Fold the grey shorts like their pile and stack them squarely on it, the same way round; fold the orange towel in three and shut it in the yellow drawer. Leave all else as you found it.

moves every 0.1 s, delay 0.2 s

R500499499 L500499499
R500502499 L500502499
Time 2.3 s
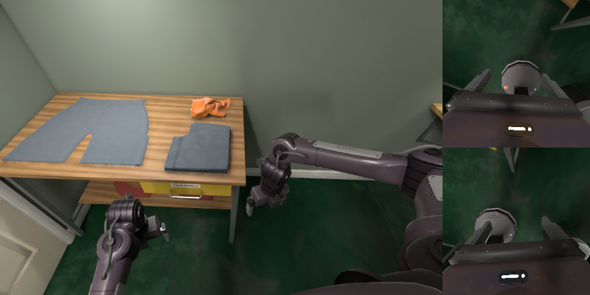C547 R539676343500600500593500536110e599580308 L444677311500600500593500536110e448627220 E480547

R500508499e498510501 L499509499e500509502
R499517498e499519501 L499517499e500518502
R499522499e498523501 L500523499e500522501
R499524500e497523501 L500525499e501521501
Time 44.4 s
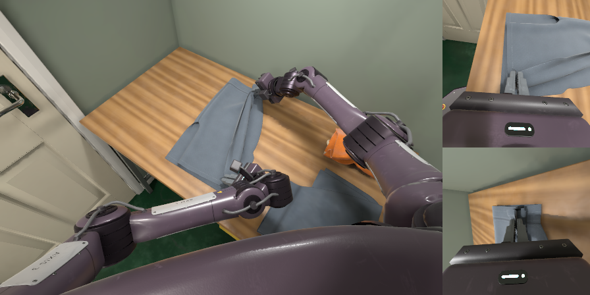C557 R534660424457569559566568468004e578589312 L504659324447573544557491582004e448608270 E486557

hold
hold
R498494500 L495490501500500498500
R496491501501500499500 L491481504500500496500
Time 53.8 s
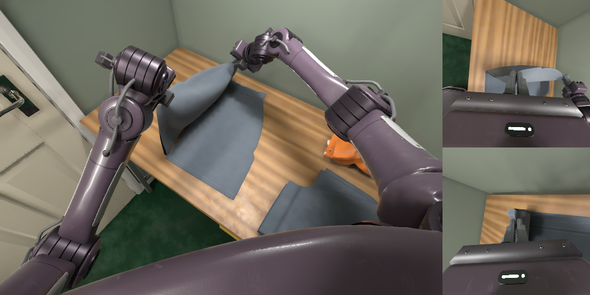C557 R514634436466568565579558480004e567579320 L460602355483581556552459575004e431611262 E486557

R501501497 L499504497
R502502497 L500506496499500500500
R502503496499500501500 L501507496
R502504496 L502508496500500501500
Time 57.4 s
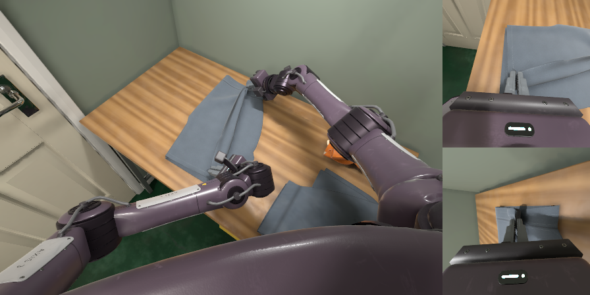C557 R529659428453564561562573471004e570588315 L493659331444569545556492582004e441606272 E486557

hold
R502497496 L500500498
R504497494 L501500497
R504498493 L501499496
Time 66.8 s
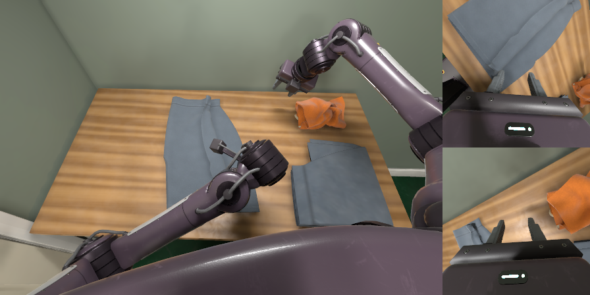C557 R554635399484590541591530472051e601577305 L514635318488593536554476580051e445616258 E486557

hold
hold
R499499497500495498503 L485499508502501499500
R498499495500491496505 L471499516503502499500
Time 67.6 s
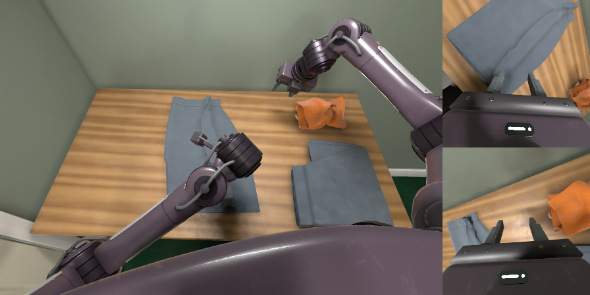C557 R554635397483590540596524485059e601577305 L503635325491591539557472577051e439617255 E486557

R497499494500489495500 L472499516503502499500
R496499493501490495503 L473500516503502499503
R496500493501490495500 L474500514504503499500
R497500493500489495500 L476499513504503499500
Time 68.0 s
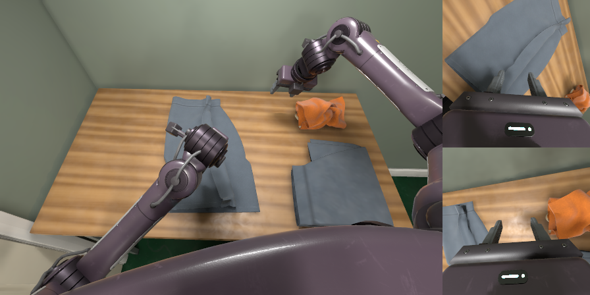C557 R553635396484591538598518499062e601576305 L491635332494590544559468574051e433619249 E486557

R496499493500489495500 L478500512504502499500
R496499493501489495505 L480500511504502499504
R496499493501489495500 L483500510503503499500
R496499493500490495503 L486499509503504499500
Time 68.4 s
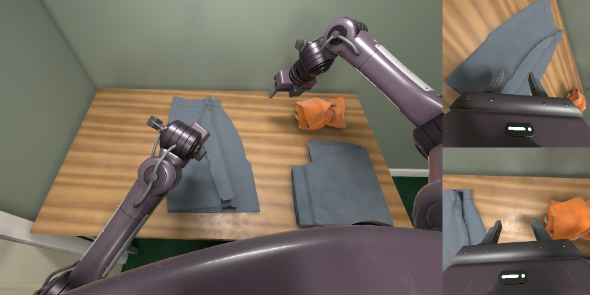C557 R552636393485592536598509518070e602575306 L480636339498587549562462569055e433620243 E486557

R495499492500490496500 L487500507502507503500
R494500491500489497503 L488500505501511507500
R494500491500488498500 L489500505501514508500
R493500492500488498503 L489501505501514508500
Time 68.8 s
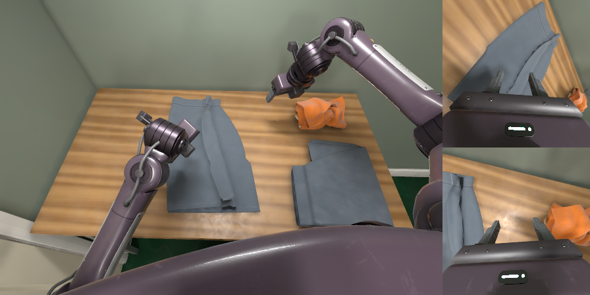C557 R550636390485593534594503534076e602575306 L473636343501585552569462562055e435622238 E486557

R492500491500489497500 L489501505500513509500
R490499491500489497500 L490501505500514509500
R489499490500489498500 L490500505501514508500
R489500490499489498505 L491501504501514508500
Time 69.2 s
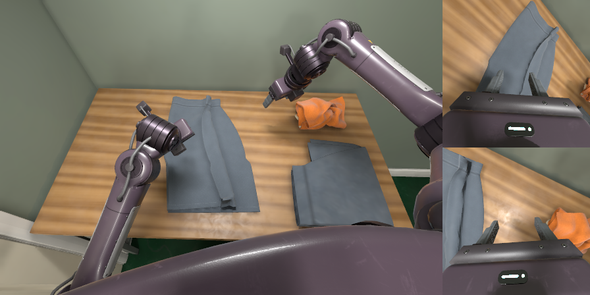C557 R547636387483594531587499550079e602574306 L469637346501585552585472545055e437622238 E486557

R489500490499489498500e497495505 L491501503500514509500
R487499490500488498503e499491505 L491501503500513509500
R488499489500488497500 L492501504500513508500
R487500489500489497503 L492501504500514508500
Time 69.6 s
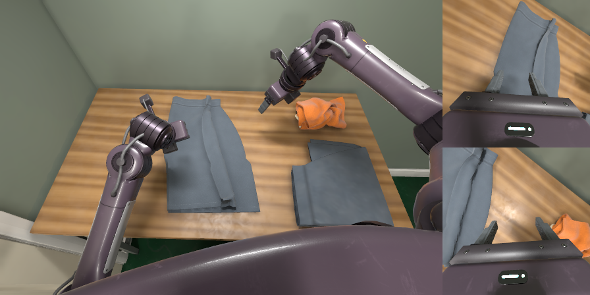C557 R542637383481594527576497564087e601573307 L465637348501585552596484525055e439622239 E486557

R486500490500489498500e495497505 L493501503501514508500
R486500489500489498500e496493506 L493501502501514508500
R486500489500489498500e495495506 L493501502500514509500
R485500489500489498505e493497507 L494502502500513509500
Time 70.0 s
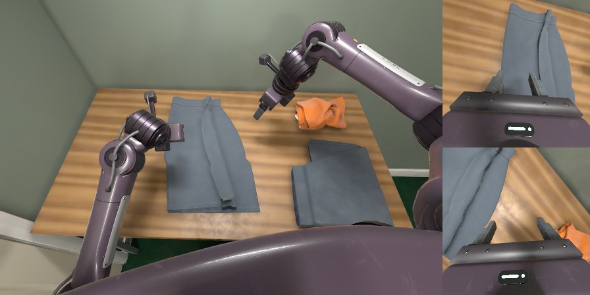C557 R537637378480595523564494577090e601572308 L462638350501585552600497503055e439622240 E486557

R485500489500488497500e493493508 L495502502501513508500
R486500489500488497503e493492508 L495502501500514508500
R486500489500489498500e493495507 L495502501500514509500
R486501489500490498500e492496507 L496502501501513508500
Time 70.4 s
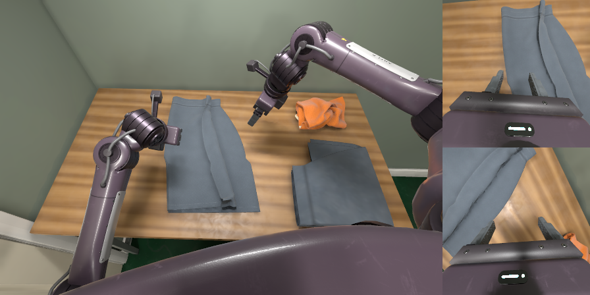C557 R530638374480596520548492587098e599569311 L460639351501585552598510482055e438622241 E486557

R491500493500494499500e494497506 L497501500500508504500e492496509
L498500499500502501500e490495513
Le488494514
L500499499500500500500e487493514
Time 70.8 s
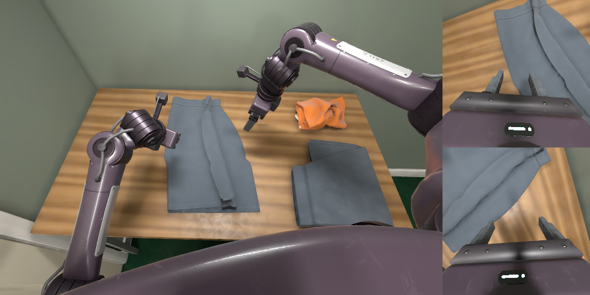C557 R526638371480596517538491592098e597567313 L459640352501585552593519468055e435621244 E486557

Le485491515
Le483489515
Le481487516
Le478485516
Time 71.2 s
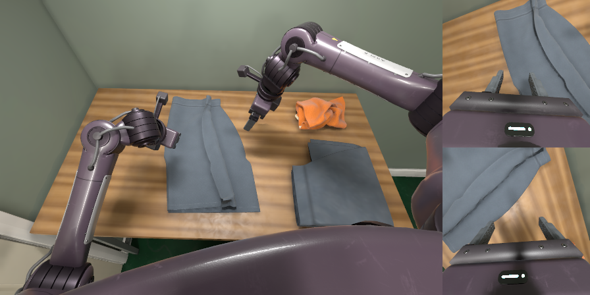C557 R526638371480596517538491592098e597566313 L459640352500585553593519468055e429617249 E486557

Le476483516
Le475480517
Le474478516
Le475476516
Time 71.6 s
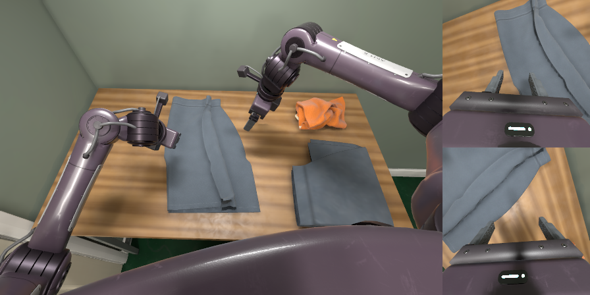C557 R526638371480596517538491592098e597566313 L459640352500585553593519468055e419611255 E486557

Le477474516
Le479473515
Le481471514
Le483470514
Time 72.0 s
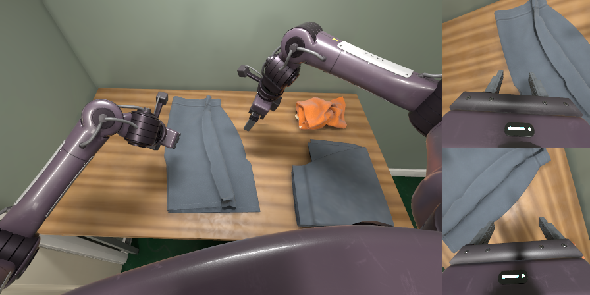C557 R526638371480596517538491592098e597566312 L459640352500585553593519468055e408601261 E486557

Le485470514
Le488470514
Le490469514
Le492468514
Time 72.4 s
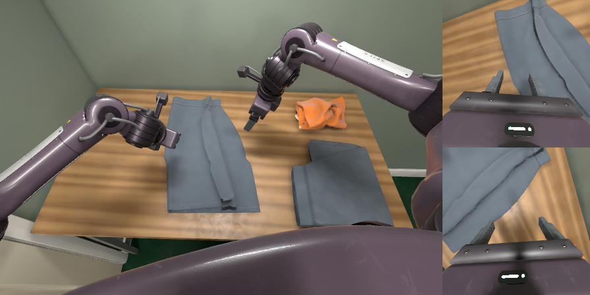C557 R526638371480596517538491592098e597566312 L459640352500585553593519468055e400588267 E486557

R499499498500499500503 Le495469513
R495499495500496499500e494496505 L498500499500505503500e497478508
R489500492500492498500e491493508 L497501499500511506500
R485501490499490498500e490495508 L497503499498514505500
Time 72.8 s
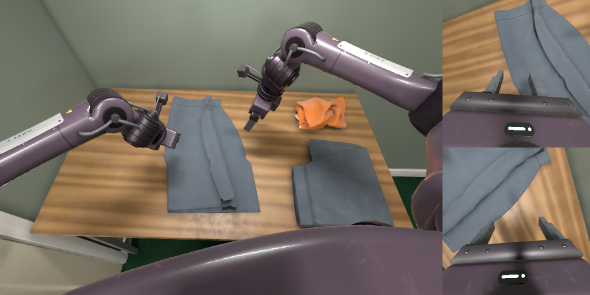C557 R526638370480596517537491593098e597567312 L459640352500585553592520467055e396574272 E486557

R483502489499491499500 L498504498496514503500
R482502488499493500500 L498503499496514502500
R482503488499493500500 L499503498496514501500
R480504488499493500500 L499504498495514501500
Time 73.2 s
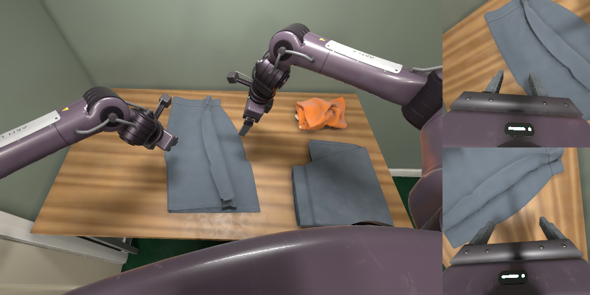C557 R520639366480597513524492597101e594565315 L458642352505587549582524448055e395571273 E486557

R479505487499493500500 L499504498495514501500
R478506487499493500500 L499505498495514501500
R478506487499493499500 L499505498495514502500
R478507487499493499500 L499505497496514502500
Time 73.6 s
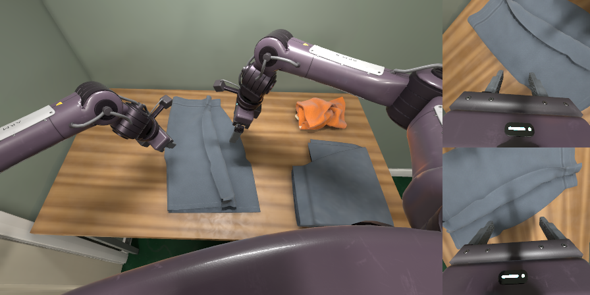C557 R511641361479597509513493599101e589566317 L457644352514591540568521430055e394569273 E486557

R478507488499493500500 L499506497496514501500
R478508488499493500500 L499506497495513501500e507494509
R479508488499493500500 L500505498495513501500
R480509488499493500500 L500506498495514502500
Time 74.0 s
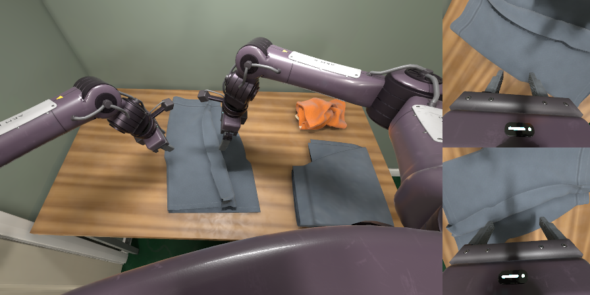C557 R501645356479598505502495600101e582569320 L457647351519594530550517415055e396568274 E486557

R481509489499493500500 L499507497495514502500
R482509490499493500500 L499507497496514501500
R483509491499493500500 L499507497496514501500
R486509492499493500500 L499507496495514502500e516494514
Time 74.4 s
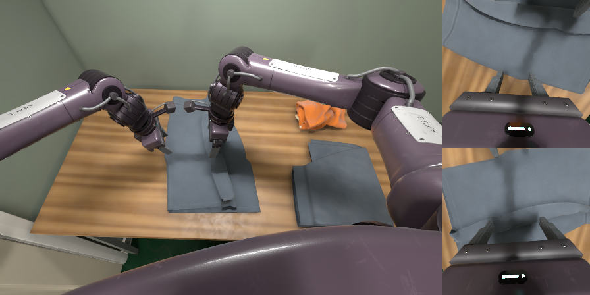C557 R492649351479598501491497600101e575571322 L457650350522596518531511405055e399566278 E486557

R488509493499493500500 L500507497495514502500e519493516
R490509494499493500500 L500507498495513502500e520497514
R493509495499494500500 L500508497495513501500e520499512
R495509496499496500500 L500508497497509501500e515499508
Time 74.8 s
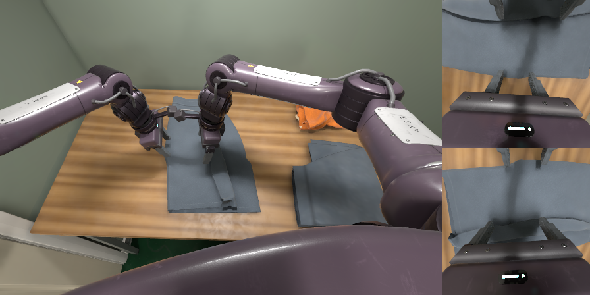C557 R486654348479598497480499598101e568573323 L456654350523597506509504400055e405564283 E486557

R497510497 L499509498
R497511497 L500511498
R498512498 L500512498
R499512499 L500513499
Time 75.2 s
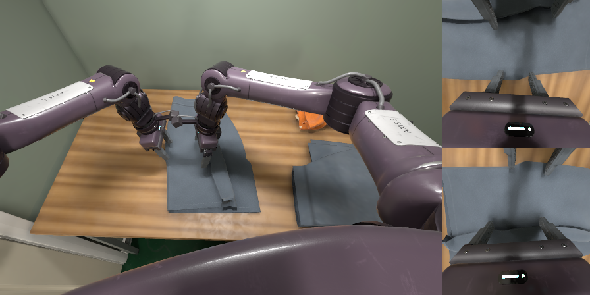C557 R484658347479598494475500597101e564575322 L456658349522598499499500400055e410564287 E486557

R499512499 L501513499
R499508499 L500508499
L500502499
R501499498 L500500498
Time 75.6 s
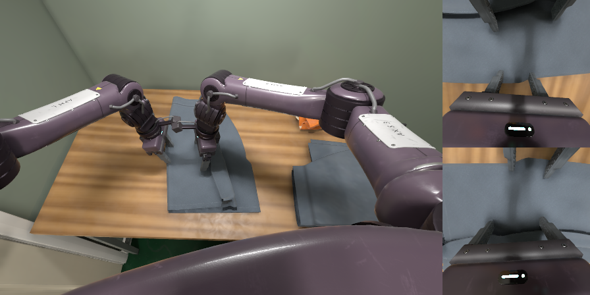C557 R483663347479598495475500597101e563577322 L456663349522598499499500400055e412567287 E486557

hold
hold
hold
L500501499
L501502498
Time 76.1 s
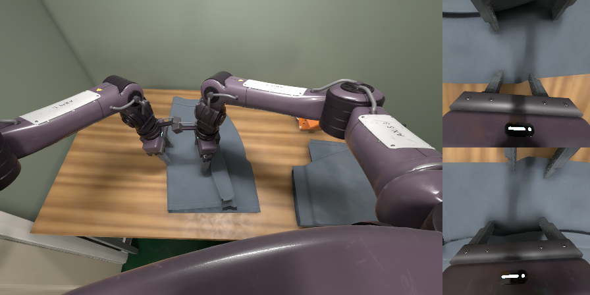C557 R483664347479598495475500597101e563577322 L456664349522598500499500400055e412567287 E486557

R500499499 L501502498
L501502498
hold
L500501499
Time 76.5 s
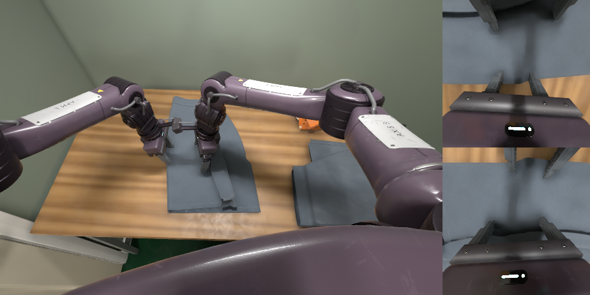C557 R483664347479598495475500597101e563577322 L457665349522598500499500400055e412568287 E486557

L500502499
L501502498
L501501498
L501502498
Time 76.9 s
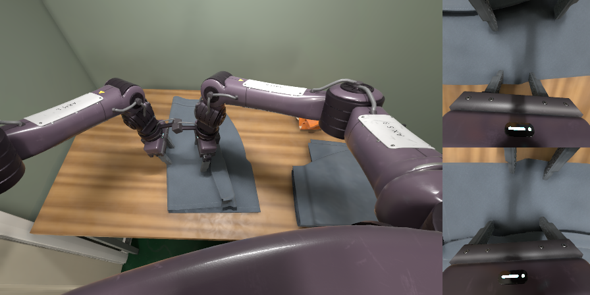C557 R483664347479598495475500597101e563577322 L457666349522598500499500400055e413568287 E486557

hold
L500502498
L500503498
hold
L500503498
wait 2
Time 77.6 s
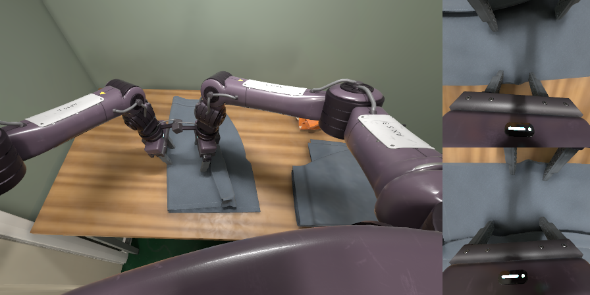C557 R483664347479598495475500597101e562577322 L457667350522598500499501400055e413569287 E486557

hold
R500501499 L500503498
hold
R500502499
R499502500
hold
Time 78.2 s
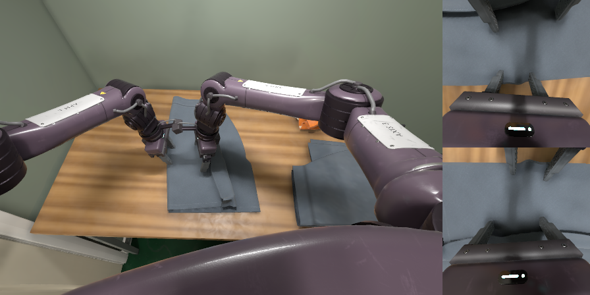C557 R483665347479598495475500597101e562578322 L457667350522598500499501400055e413569288 E486557

R500501499
R500501499
R500501499
R500501499
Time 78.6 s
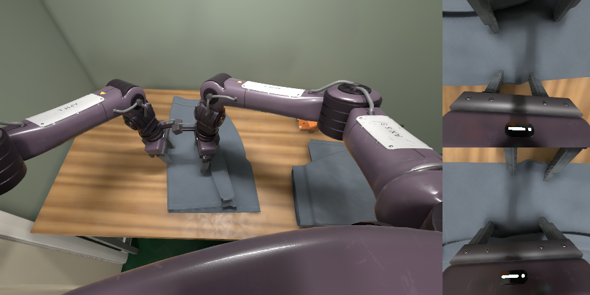C557 R482666347479598495475500597101e562578322 L457667350522598500499501400055e413569288 E486557

R500501499
R500501499
R500501499
R500501499
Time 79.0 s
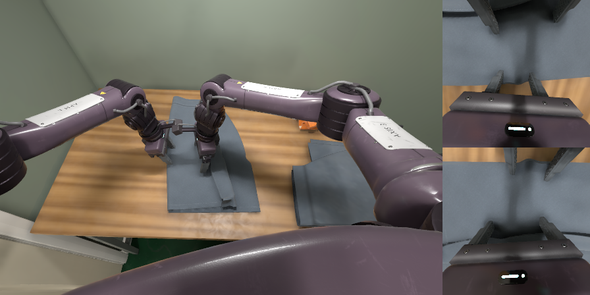C557 R482666347479598495475500597101e562578322 L457667350522598500499501400055e413569288 E486557

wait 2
R499501499
hold
L500504498
hold
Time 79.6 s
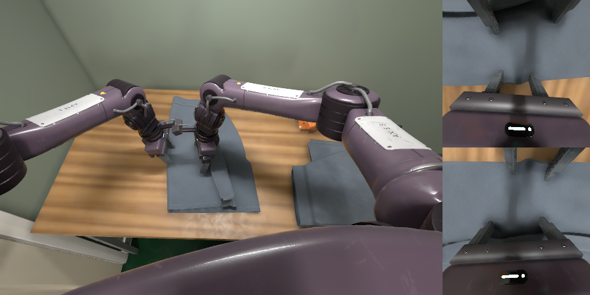C557 R482667347479598495475500597101e561578322 L457667350522598500499501400055e413569288 E486557

L500503498
hold
hold
R500500499
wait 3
R500500499
R501500500
R502500500
R503500500
R505500500
R506500501
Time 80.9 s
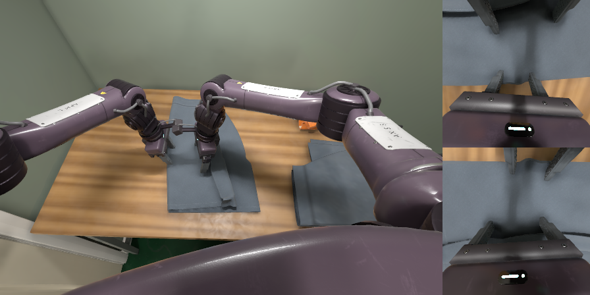C557 R483667347479598495475500597101e562578322 L457667350522598500499501400055e413569288 E486557

R507500501
R507500501
R508500502
R509500502
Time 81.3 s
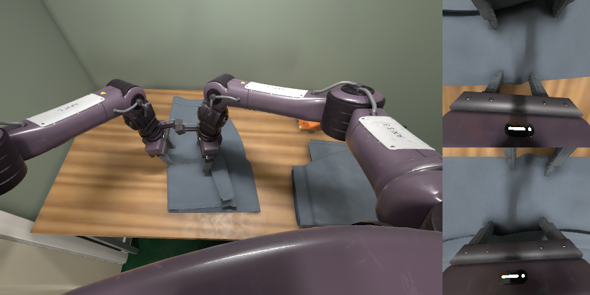C557 R485667348479598495475500597101e564578322 L457667350522598500499501400055e413569288 E486557

R510500502
R511500502
R512500502
R513500502
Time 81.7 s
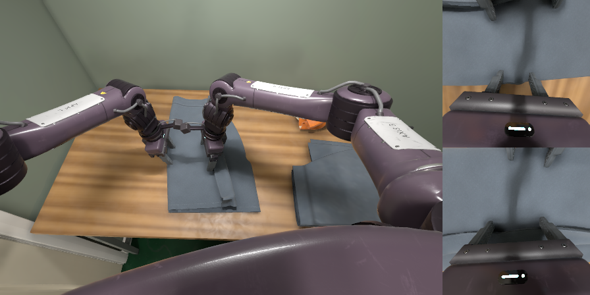C557 R488667349479598495475500597101e567578321 L457667350522598500499501400055e413569288 E486557

R513500502
R513500503
R514500503
R514501503
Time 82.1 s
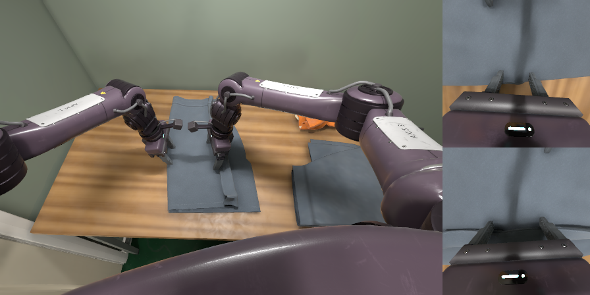C557 R494667350479598495475500597101e571577321 L457667350522598500499501400055e413569288 E486557

R509501501
R503500500
hold
hold
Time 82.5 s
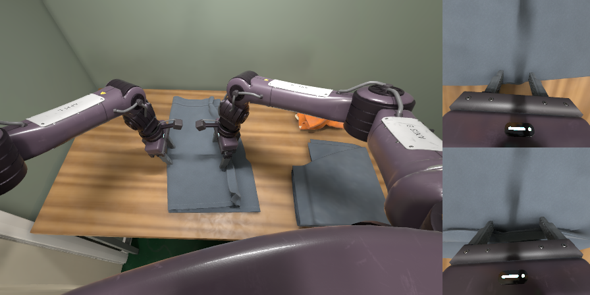C557 R499667352479598495475500597101e575577320 L457667350522598500499501400055e413569288 E486557

hold
hold
hold
hold
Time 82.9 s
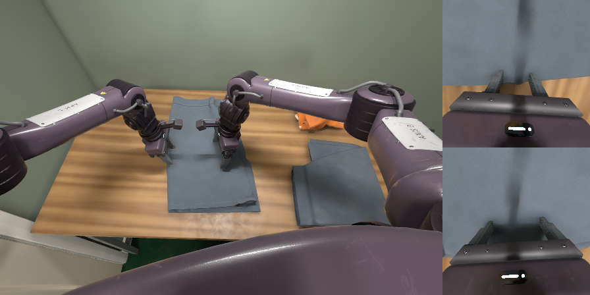C557 R499667352479598495475500597101e575577320 L457667350522598500499501400055e413569288 E486557

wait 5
L500502498499500501500
L499500498499500502500
L499499498499501503500
L500497498500501504500
L500495498500500504500
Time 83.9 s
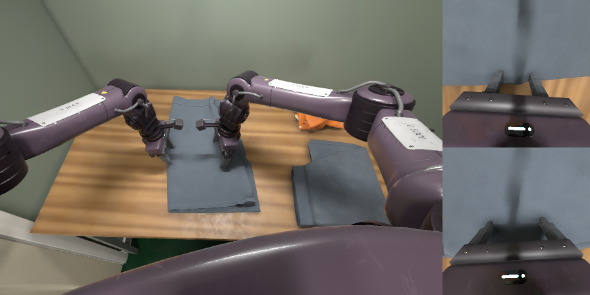C557 R499667352479598495475500597101e574577320 L457667350521598500499500400055e414569288 E486557

L500495498500500503500
L500495498500500503500
L500496499499500503500
hold
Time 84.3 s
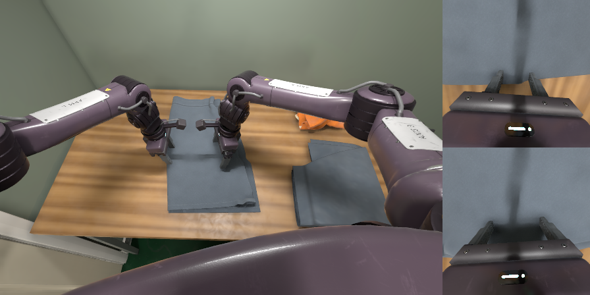C557 R499667351479598495475500597101e575577320 L457665349515599500498500400055e415567289 E486557

L499499499
L499499498
R500500499
hold
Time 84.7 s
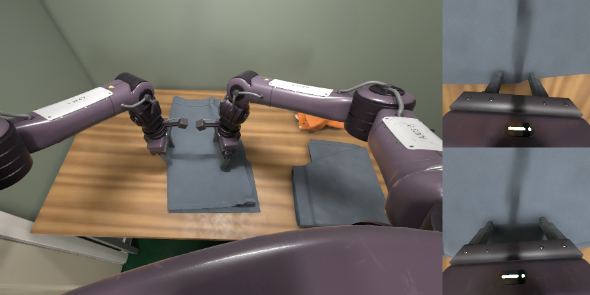C557 R499667351479598495475500597101e575577320 L457665349512599499498499400055e416566289 E486557

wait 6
R500501499
hold
R501500499
R502500499
hold
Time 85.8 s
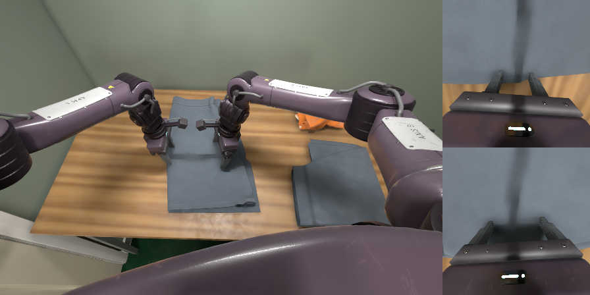C557 R499667351479598495475500597101e575577320 L457664349512599499498499400055e416566290 E486557

R503501499
R504501499
R505501499
R506501499
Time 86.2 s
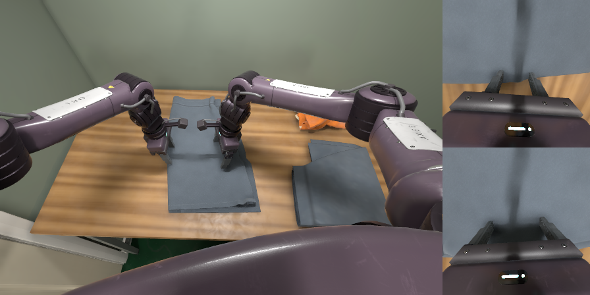C557 R500667352479598495475500597101e575577320 L457664349512599499498499400055e416566289 E486557

R507502499
R507502498
R508502498
R508502499
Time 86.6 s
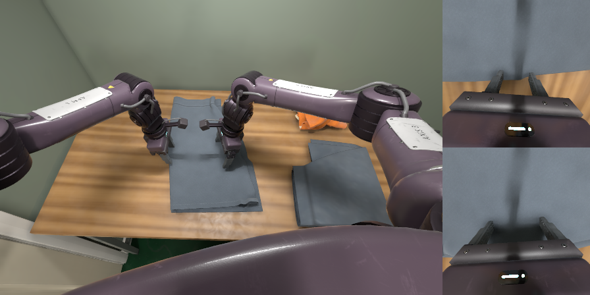C557 R502667352479598495475500597100e577577319 L457664349512599499498499400055e416566289 E486557

R507502499
hold
hold
hold
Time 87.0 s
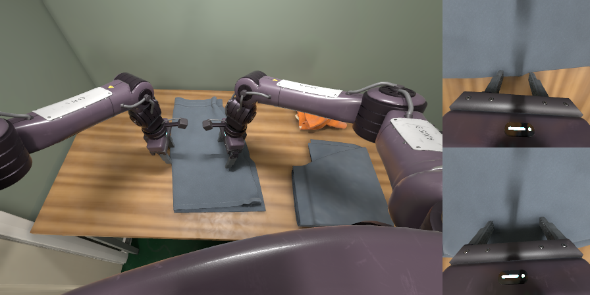C557 R504667352479598495475500597100e579577319 L457664349512599499498499400055e416566290 E486557

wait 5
R503498499500501498496 L502499499501499501500
R505495499501502497492 L503498500501498502500
R504493499501503497500 L503498500500498503500
R503492499501503497490 L503498500500498503500
R503493499501502497493 L502498499501498502500
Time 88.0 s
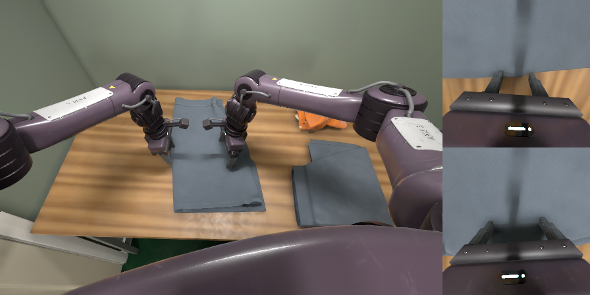C557 R505666352481598495476500597101e579576319 L458664349511599500500500400055e417566289 E486557

R504494499501503496495 L501499499501498502500
R504495499501503496500 L501499499500498502500
R504497499500502497494 L502499499500499502500
R505499499500503497500 L502499499501500502500
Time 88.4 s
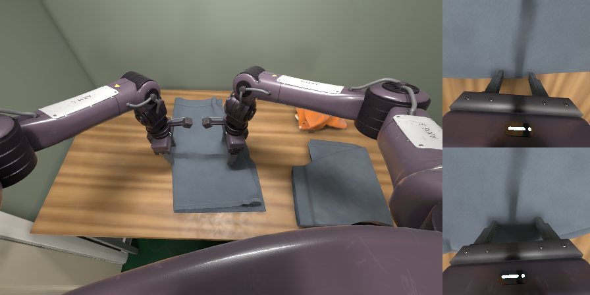C557 R506663352486599497481500598086e579575319 L458664350507600500503500400055e418566290 E486557

R506500499501503497494 L501500499500500502500
R506500499501503497500 L501500499
R507500499500504497493 L501500499500500501500
R508500499500504497500 L501500498
